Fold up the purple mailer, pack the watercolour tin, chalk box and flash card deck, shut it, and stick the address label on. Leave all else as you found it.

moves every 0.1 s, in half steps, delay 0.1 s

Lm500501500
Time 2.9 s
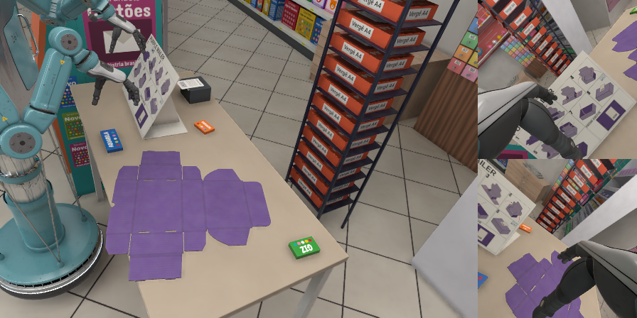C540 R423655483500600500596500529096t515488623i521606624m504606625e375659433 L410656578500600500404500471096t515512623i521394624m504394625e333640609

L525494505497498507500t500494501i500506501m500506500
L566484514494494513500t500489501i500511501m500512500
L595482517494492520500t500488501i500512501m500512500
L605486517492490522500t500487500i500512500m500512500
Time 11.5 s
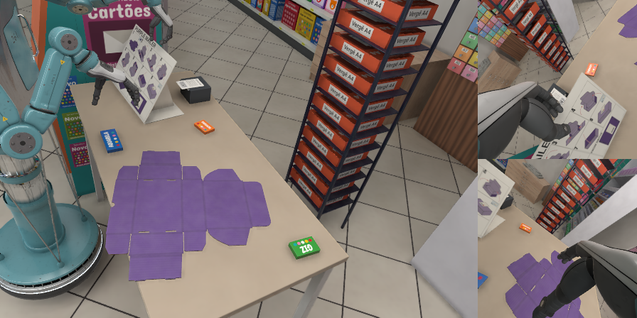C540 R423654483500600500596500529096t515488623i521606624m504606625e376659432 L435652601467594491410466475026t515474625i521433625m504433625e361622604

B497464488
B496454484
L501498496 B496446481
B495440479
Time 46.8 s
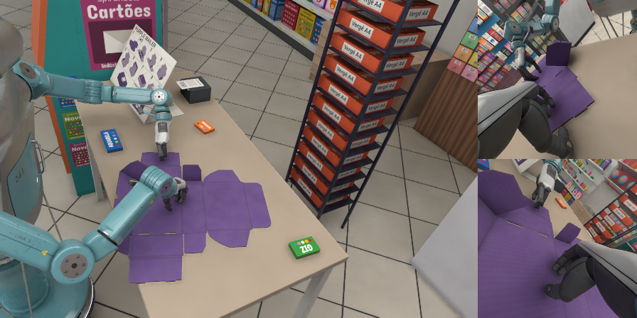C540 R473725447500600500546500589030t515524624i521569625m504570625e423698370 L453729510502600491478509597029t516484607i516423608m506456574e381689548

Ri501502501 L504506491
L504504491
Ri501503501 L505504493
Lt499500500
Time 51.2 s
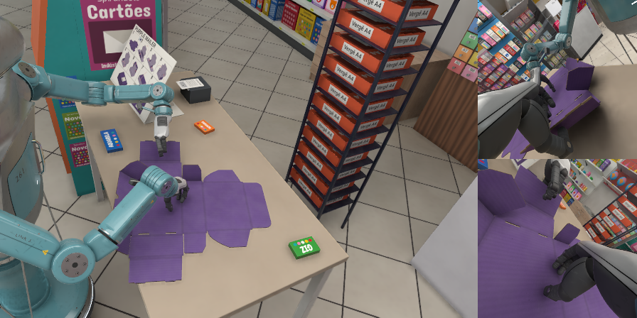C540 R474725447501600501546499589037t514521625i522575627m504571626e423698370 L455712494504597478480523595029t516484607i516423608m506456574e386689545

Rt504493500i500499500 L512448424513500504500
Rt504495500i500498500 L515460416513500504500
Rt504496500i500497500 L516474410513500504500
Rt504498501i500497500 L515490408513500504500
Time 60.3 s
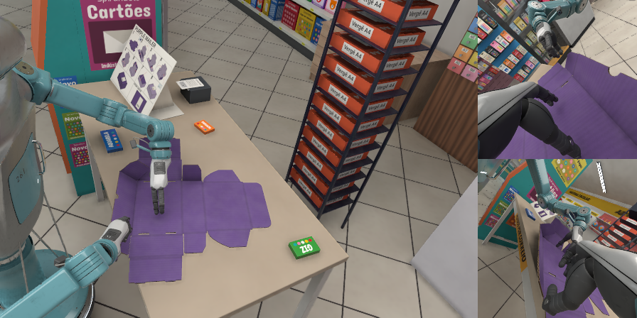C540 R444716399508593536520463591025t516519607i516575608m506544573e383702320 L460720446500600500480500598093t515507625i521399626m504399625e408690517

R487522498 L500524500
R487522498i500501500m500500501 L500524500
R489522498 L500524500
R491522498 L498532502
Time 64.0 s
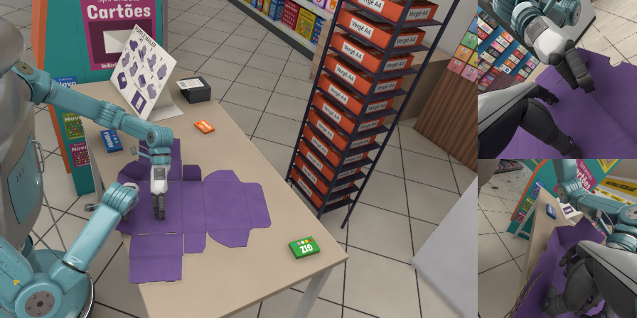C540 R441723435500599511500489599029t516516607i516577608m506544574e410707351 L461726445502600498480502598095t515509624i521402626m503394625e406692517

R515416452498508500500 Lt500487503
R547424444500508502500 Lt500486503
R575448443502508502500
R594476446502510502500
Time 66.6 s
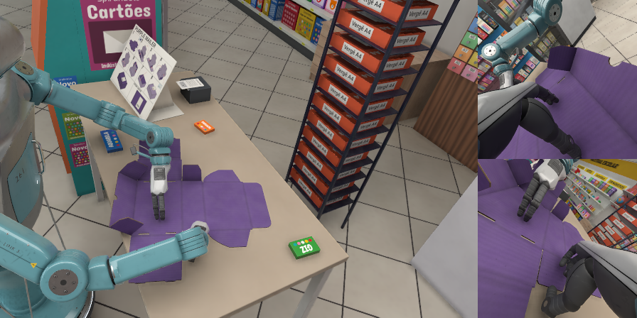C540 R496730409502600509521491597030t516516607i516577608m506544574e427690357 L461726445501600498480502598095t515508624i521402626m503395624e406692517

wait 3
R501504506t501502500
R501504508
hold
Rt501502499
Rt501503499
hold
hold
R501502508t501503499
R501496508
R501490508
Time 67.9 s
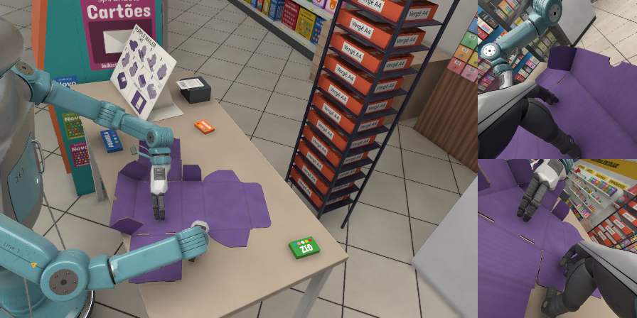C540 R496729409502600508521491597030t516516607i516577608m506544574e427690357 L461726445501600498479502598095t515508624i521402626m504395624e406692517

R500484510t501503498
R500482512t501504498
R501480514
R501478516
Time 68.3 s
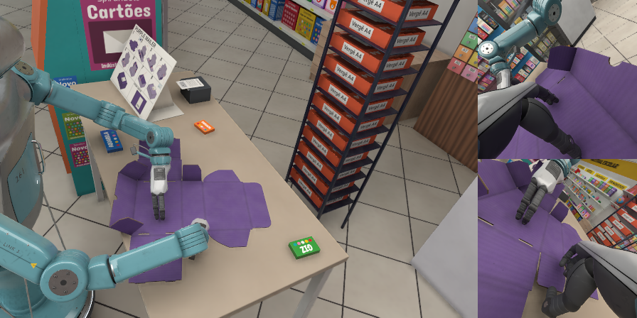C540 R495727409502600508521491597030t515516607i516577608m506544574e427689356 L461726445501600498480502598095t515508624i521402626m504395624e406692517

R499478518t502504498
R499478518
R499480518t502503498
R499482518
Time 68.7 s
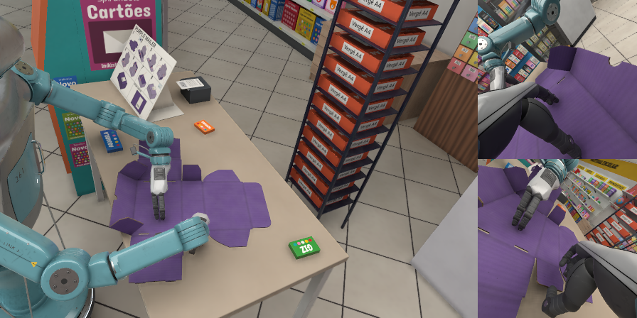C540 R495722411502600508521491597029t516517607i516577608m506544574e428688356 L461726445501600498479502598095t515508624i521402626m504395624e406692517

R499484518
R501490516
hold
Rt500500499
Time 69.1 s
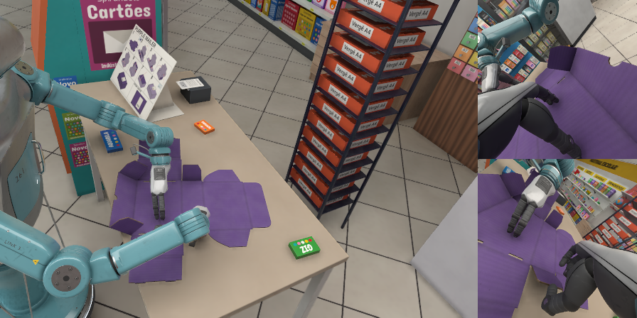C540 R495717413502600509521491597027t517519606i516577608m506544574e429686357 L461726445501600498479502598095t515508624i521402626m504395624e406692517

Rt500499500
hold
R504504497t500498500
R505504483502500500500
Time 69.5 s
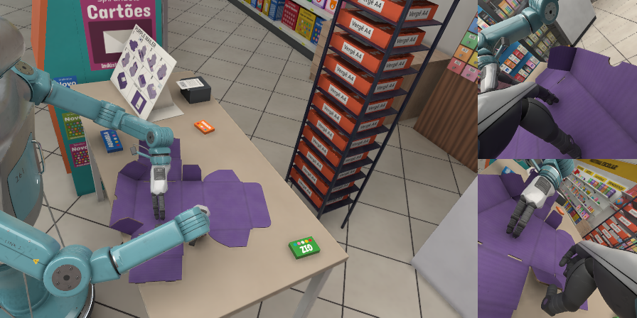C540 R495717413502600509521491597028t517518606i516577608m506544574e429686357 L461726445501600498479502598095t515508624i521402626m504395624e406692517

R506510466504500499500
R505530462t499499500
R505550471
R504554491
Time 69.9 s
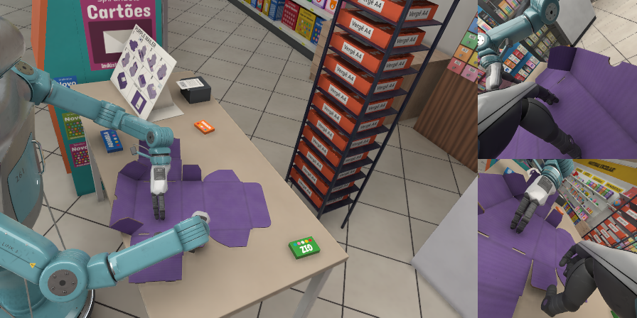C540 R495720408502599511521489597028t517517606i516577608m506544574e428688355 L461726445501600498479502598095t515508624i521402626m504395624e406692517

R501544508
R499528527
R498512535
R497496537
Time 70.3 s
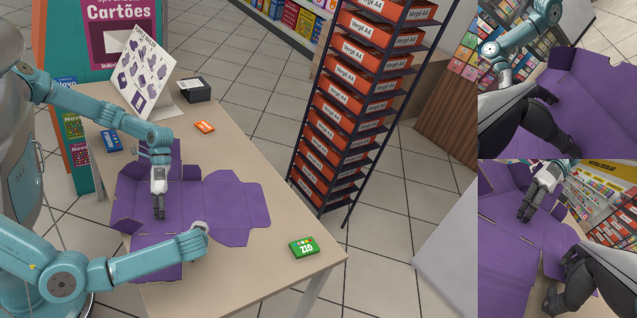C540 R495728409502599511521489597029t516517607i516577608m506544574e427690356 L461726445501600498479502598095t515508624i521402626m504395624e406692517

R498480535
R496466535
R497458539
R495460550
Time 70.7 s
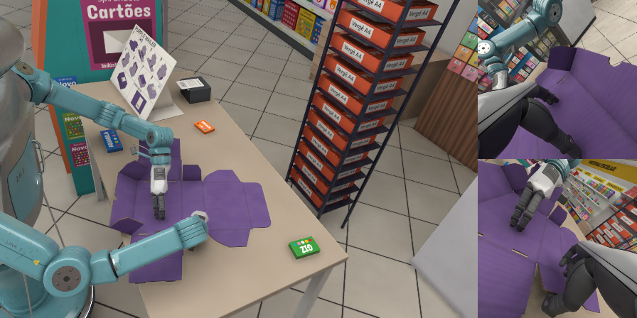C540 R494724416502599510521489597029t516517607i516577608m506544574e428690359 L461726445501600498479502598095t515508624i521402626m504395624e406692517

R493468562
R493484571
R493502572
R494522566t501499500
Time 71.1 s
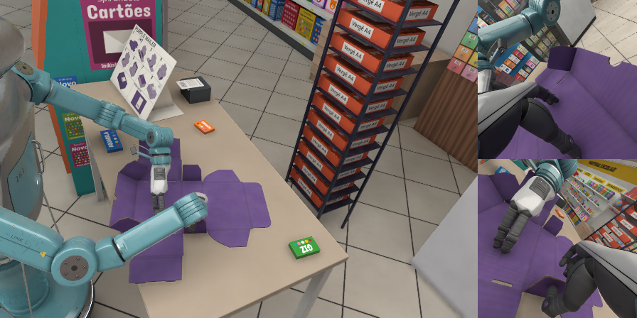C540 R493718428502599510521489597029t516517607i516577608m506544574e430688365 L461726445501600498479502598095t515508624i521402626m504395624e406692517

R494538556
R495544540
R499540525
R501528514
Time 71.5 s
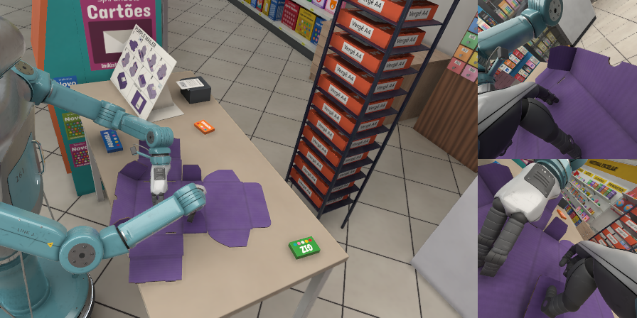C540 R491723440502599510521490597030t516516607i516577608m506544574e429689373 L461726445501600498479502598095t515508624i521402626m504395624e406692517

R503510504
R504474489502500500500
R507440472504500499500
R511422451504500501500t499500500
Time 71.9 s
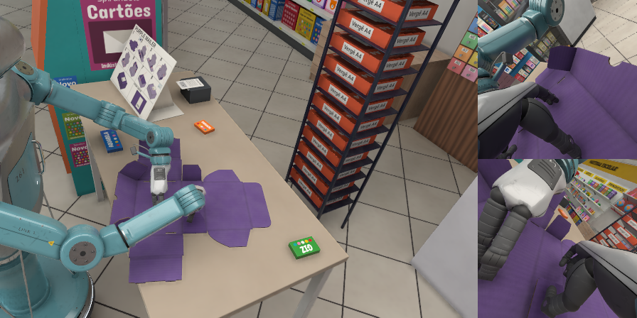C540 R491724441502599511521489597030t517516607i516577608m506544574e429689374 L461726445501600498479502598095t515508624i521402626m504395624e406692517

R513420439505504503500
R516430434504512511500
R516444436506518521500
R520456443505522528500
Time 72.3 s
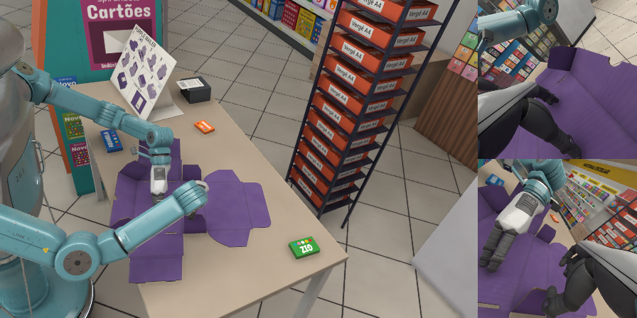C540 R493708430500599514525486596030t516516607i516577608m506544574e431685366 L461726445501600498479502598095t515508624i521402626m504395624e406692517

R517466452503522528500
R511480473501514518500
R506494491501506508500
hold
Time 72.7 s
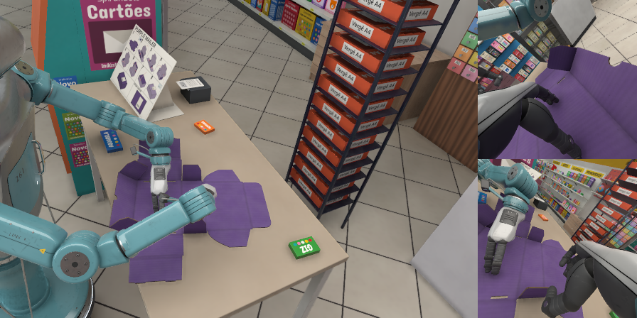C540 R495700420486597518540489591030t516516607i516577608m506544574e434680362 L461726445501600498479502598095t515508624i521402626m504395624e406692517

hold
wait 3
R502506502
hold
hold
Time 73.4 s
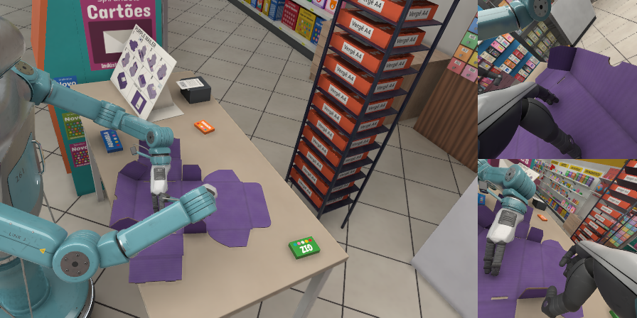C540 R495700420485597519541489591030t516516607i516577608m506544574e434680362 L461726445501600498479502598095t515508624i521402626m504395624e406692517

hold
Rt501500501i500501502
Rt502496508i500507510m500501511
Rt503487515i501517516m499509532
Rt498478514i503522513m498538546
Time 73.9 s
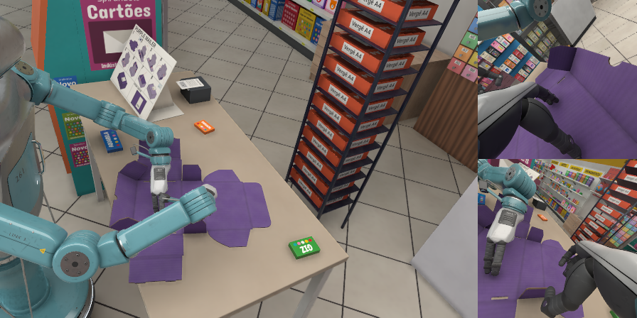C540 R495700420485597519541489591035t517514612i516583615m506543581e434680363 L461726445501600498479502598095t515508624i521402626m504395624e406692517

Rt498478508i505516506m498559537
Rm499552517
Rt499493500i502504500
Ri501503499
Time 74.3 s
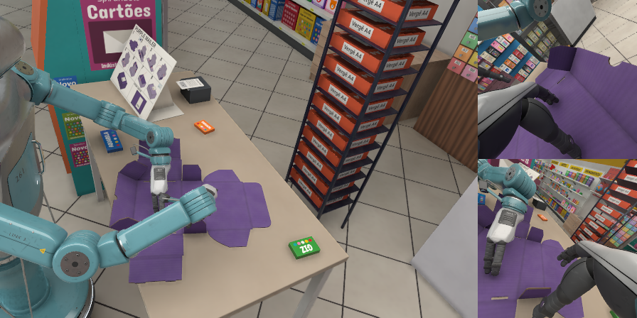C540 R495700420485597519541489591096t516490624i521603625m504601626e434680363 L461726445501600498479502598095t515508624i521402626m504395624e406692517

Rm500503500
Rt500499500
Ri500501500
hold
R504504499501506506500t500510501i500489501m500494500
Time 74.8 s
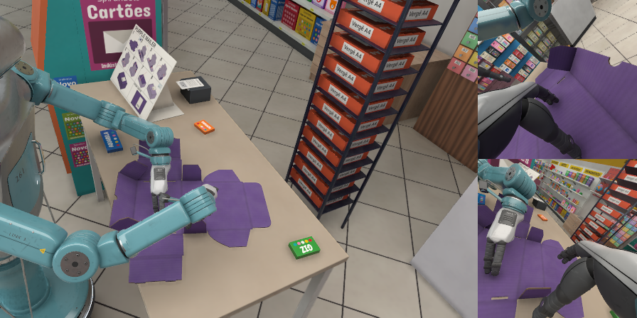C540 R495700420485597519541489591096t515488623i521606624m504606625e434680363 L461726445501600498479502598095t515508624i521402626m504395624e406692517

R508504499507518515500t500511501i500484501m500488500
R510504498512526520500t500512501i500486501m500488500
R512506500512530522500t500512500i500489500m500488500
R512504500513530524500t500512500i500487500m500488500
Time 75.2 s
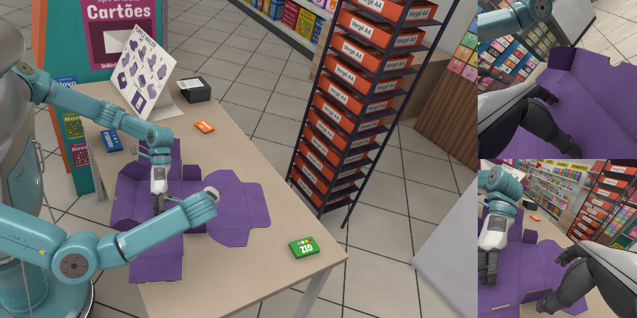C540 R496700420478594527554489584077t515500624i521590625m504594625e433681362 L461726445501600498479502598095t515508624i521402626m504395624e406692517

R510504498513530524500t500512500i500489500m500488500
R510506498512528522500t500512500i500488500m500488500
R510506498512528522500t500511500i500495500m500488500
R510506498513530524500t500509500i500495500m500493500
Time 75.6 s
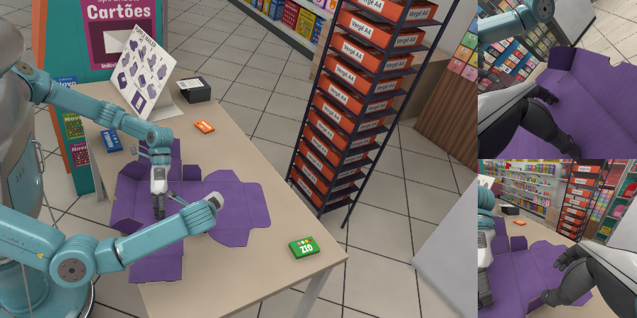C540 R497700421471587539570492571051t515513624i521577626m504581625e432683362 L461726445501600498479502598095t515508624i521402626m504395624e406692517

R510506498513530524500t500502500i500497500m500495500
R508506499512528522500t500503500m500497500
R508506499512528522500t500507499i500494499m500497499e490516488
R508504499512530522500t500501500i500499500m500499500
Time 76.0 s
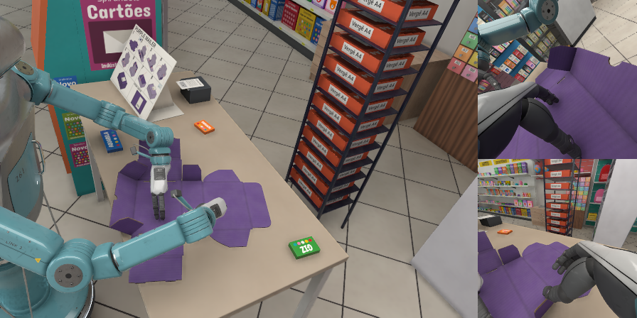C540 R498701421466577555585500552036t515521624i521572625m504572625e430686361 L461726445501600498479502598095t515508624i521402626m504395624e406692517

R508506499513530524500t500499500
R508506500513530524500t500498500
R508508500513528524500
R508506500512528522500
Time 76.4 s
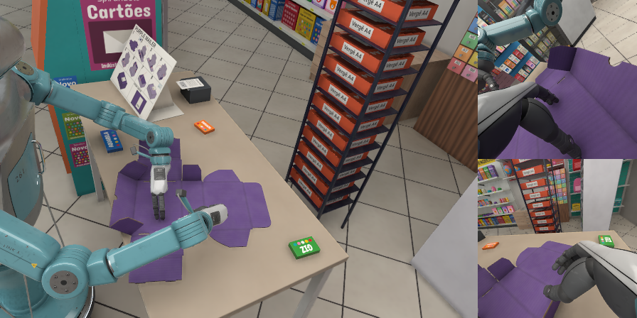C540 R499701421468565569594512533034t515522624i521571625m504572625e428690359 L461726445501600498479502598095t515508624i521402626m504395624e406692517

R506506499512530522500
R506506499513530524500
R506506499513528524500
R506506501513528524500
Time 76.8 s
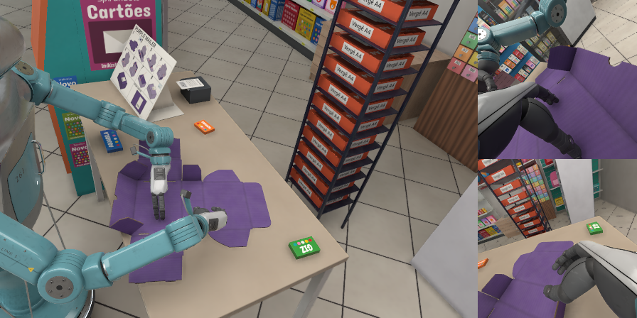C540 R500701421473555579596524517034t515522624i521571625m504572625e425694358 L461726445501600498479502598095t515508624i521402626m504395624e406692517

R506506501512530522500
R506506501512530522500
R506510501513530524500
R503522507512526520500
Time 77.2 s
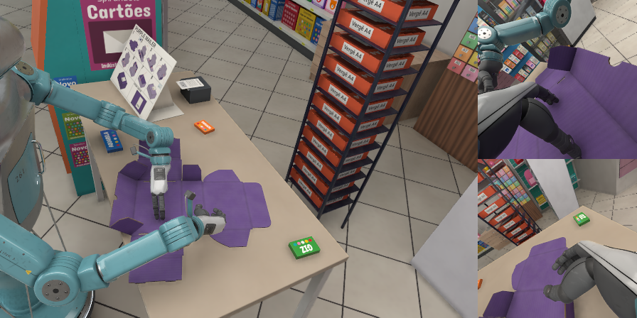C540 R501701422483543588592538499034t515522624i521571625m504572625e422698359 L461726445501600498479502598095t515508624i521402626m504395624e406692517

R500542520509518515500
R495556525507510513500
R490558524503504514500
R480546514501502508500
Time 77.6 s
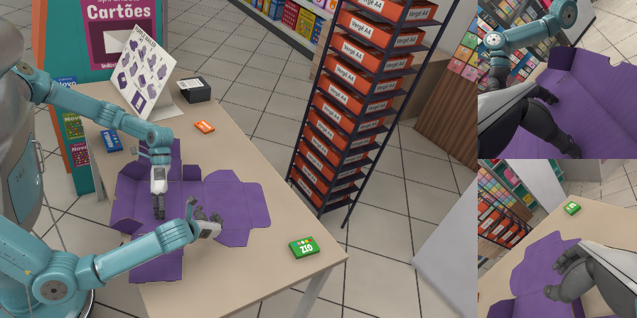C540 R501710426490535593585551490034t515522624i521571625m504572625e418703361 L461726445501600498479502598095t515508624i521402626m504395624e406692517

R466524504502502498500
R458506496503504485500
R460494495505504473500
R465490496506504466500m500498500
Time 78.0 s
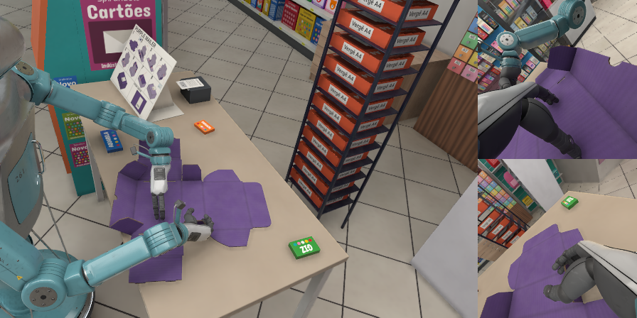C540 R494713426495533594588546488035t515522624i521571625m504574626e411709360 L461726445501600498480502598095t515508624i521402626m504395624e406692517

R467490496506504464500
R465490496509504464500m499493499
R461490497511502463500m499491498
R455492496512502467500m499490498
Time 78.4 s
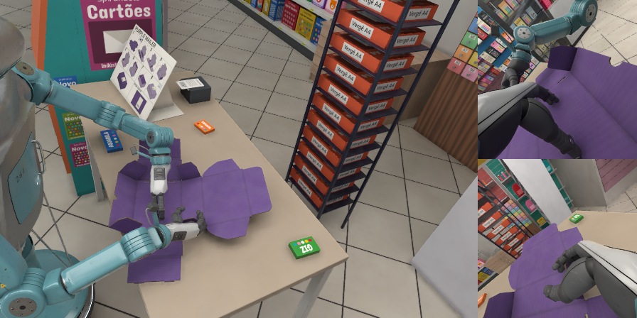C540 R487710426506528596597521488037t515522624i521571625m505577626e399716358 L460726445501600498480502598095t515508624i522402626m504395624e406692517

R450494493513502473500m499489498
R448498494513502481500m499489498
R448504494508502490500m499489498
R448510495504500501500
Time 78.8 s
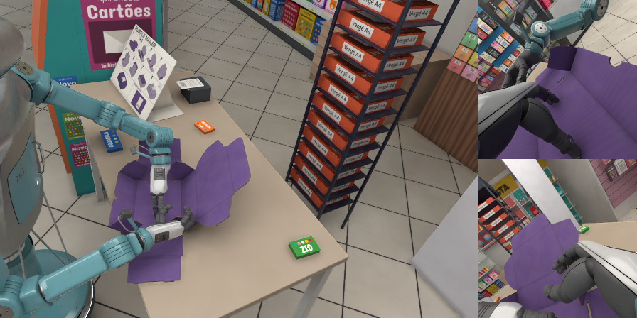C540 R477706424512518598599503487034t515522624i521571625m505572625e386720354 L460726445501600498480502598095t515508624i522402626m504395624e406692517

R450516495503500514500
R460520495503500526500
R477524496505500536500m498497499
R491524498504500534500m498500500
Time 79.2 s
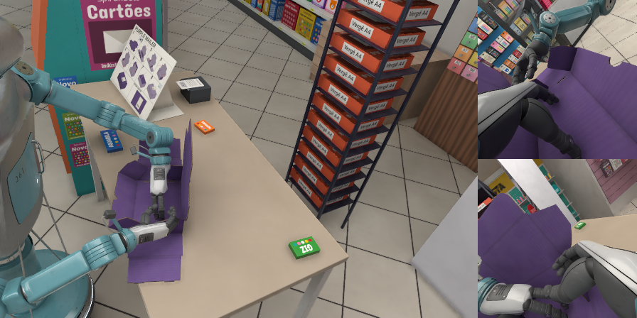C540 R468707423511517598598512487030t515522624i521571625m505565624e376722353 L460726445501600498480502598095t515508624i521402626m504395624e406692517

Rm498503501
R500524502498498513500m497504501
Rm497505501
Rm496505501
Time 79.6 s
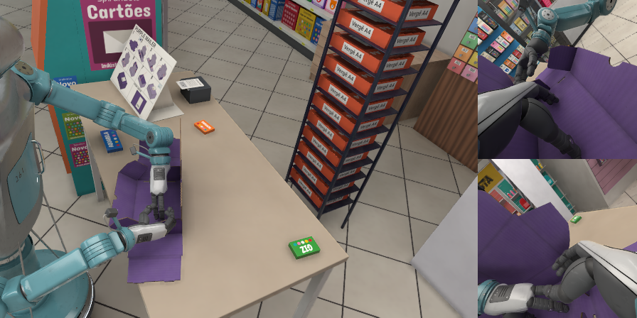C540 R467706423509516598597520487031t515522624i521571625m506566624e376722354 L460726445501600498480502598095t515508624i521402626m504395624e406692516

Rm496505501 L499528504t500488503
Rm496505501 L499508504t500491502i500502500m500504501
Rm495506501 L493486505t500498500i500497499m500502501
Rm495507501 L464460501t501505499i500493498m500500501
R502526500 L432438496i500492498
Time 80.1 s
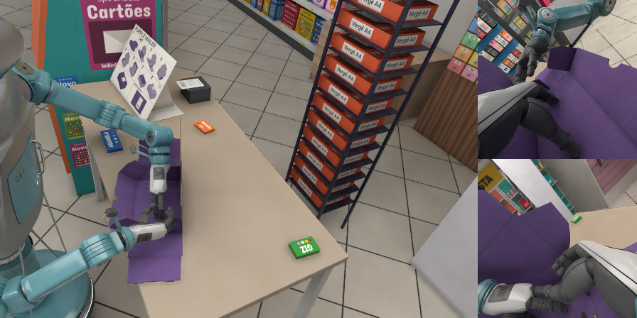C540 R467706423509517598597520487032t515522624i521571625m505567624e376723354 L459725446500600499480501598089t514503625i521403626m504397625e407692517

Rm495508501 L416436497m500498500
Rm494508501 L411440494500502502500
Rm494509502 L407456483
Rm494510502 L403476469
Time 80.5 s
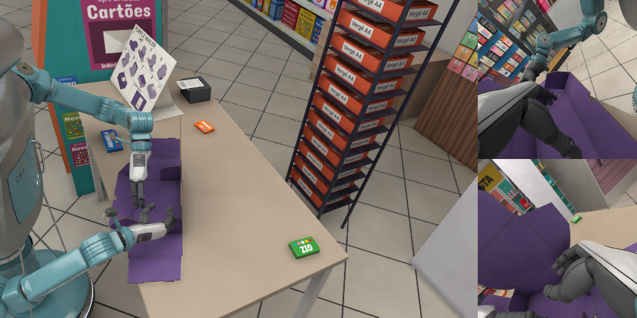C540 R467706423509516598597520487032t515522624i521571625m505568624e376723354 L443712445501600500480501598096t515511624i521395624m504395625e404691523

L403496459
Rm494510501 L411510458
L439536469
Rm494510501 L474554482
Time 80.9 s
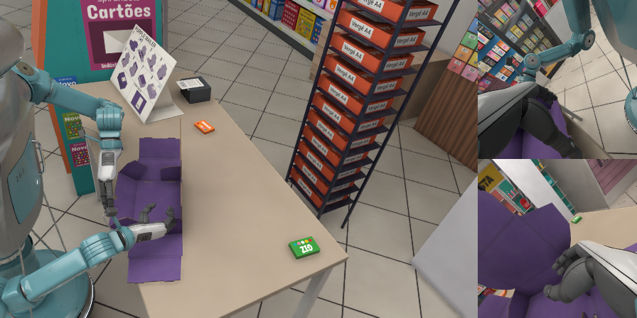C540 R467706423509516598597519487033t515522624i521571625m504569625e376723354 L423709438501600500480500598096t515511623i521395624m504395625e402694522

Rm494510501 L507548497
L529528503
Rm494510501 L540500505
Rm494510501 L545478504
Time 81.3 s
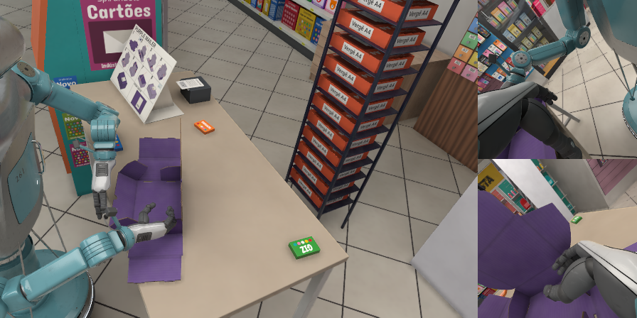C540 R467706423509517598597519487033t515522624i521571625m504570625e376723354 L421718436500600500481500598096t515511623i521395624m504395625e398698522

L550472505
Rm494510501 L554478508
L556488508
L556494508m498500500
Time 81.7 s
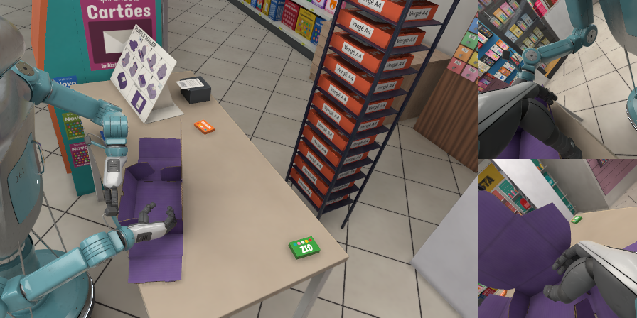C540 R467706423510517598597519487034t515522624i521571625m504572625e376723354 L429713437500600499481501598096t515511623i521395624m505395625e403694521

Rm494508501 L538500505
L519504503m497500500
Rm494508502
hold
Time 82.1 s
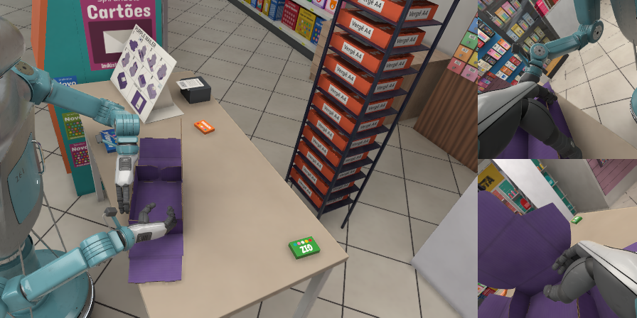C540 R467706423510517598597519487034t515522624i521571625m504572625e376723354 L437711438500600499481501598096t515511623i521395624m505394625e405692520

Rm494507501
R504532499498500502500 Lm497500500
R502536500497500486500m494506500
R500538500496500476500
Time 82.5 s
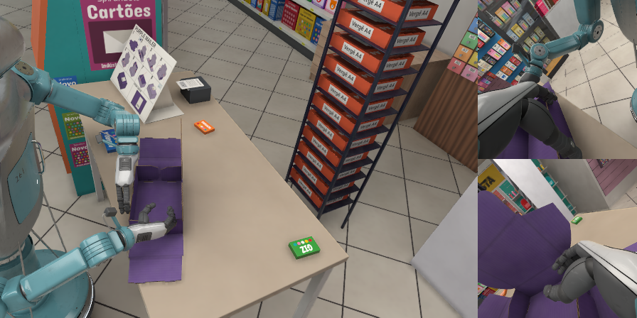C540 R467706423510517598598517487034t515522624i521571625m504572626e376723354 L437711438500600499481501598096t515511623i521395624m505395625e405692520

R500538498495500472500m495506501
R498538500494500471500
R498536500496500468500
R500532498498500476500m496501500
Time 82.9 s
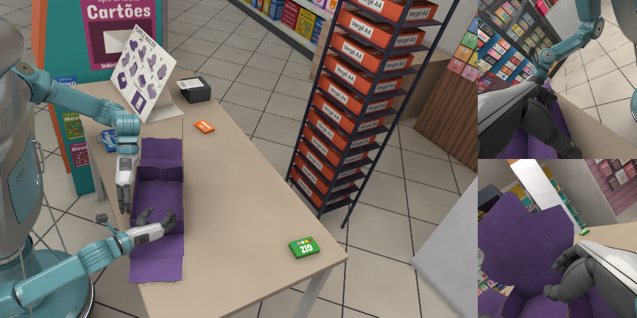C540 R466709424515517597599491487036t515522624i521571625m503576627e372722349 L437711438500600499481501598096t515511623i521395624m503395625e405692520

Rm497498499
Rt496498500m498497499
Rt494497500m498496499 Lm501500500
Rt493496500m498496499
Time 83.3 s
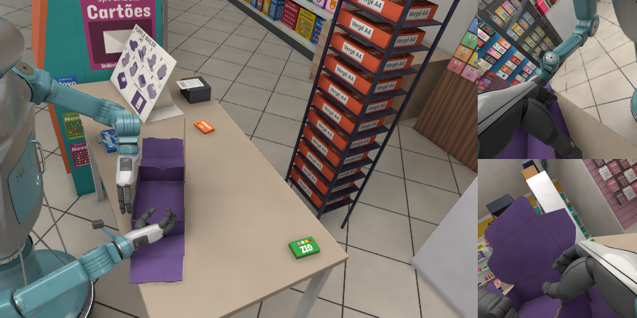C540 R466710423517517597597479486034t520525624i521571625m502576626e373719344 L437712438500600500481500598096t515511623i521395624m502395625e405692520

Rt492496500m499496499
Rt491496500 Lm501500500
Rt491495500m499497500
Rt491495500m499497500
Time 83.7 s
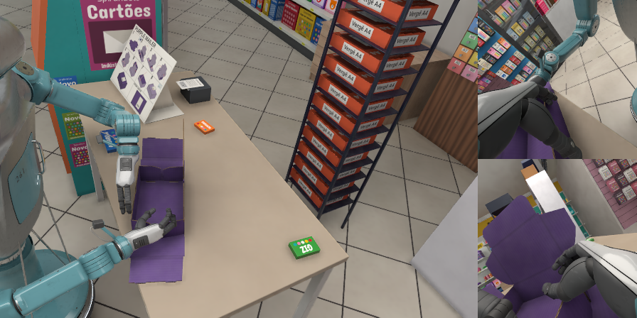C540 R466710423517517597597479486033t518524624i521571625m502573625e373720344 L437712438500600500481500598096t515511623i521395624m503394625e405692520

Rt491495500m500497500
hold
Rt491496500m500497500
Rt491496499
